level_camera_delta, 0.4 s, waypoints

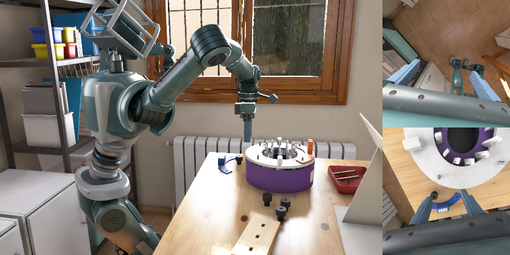R 185 339 1084, -1 100 -3, -23 -4 -97, 62. L -111 278 1649, 0 100 0, 48 0 -88, 110. Base. Camera 465, -1 27 96, 100 3 0

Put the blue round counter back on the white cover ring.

R416571551501499500500 L500500500 B500500500
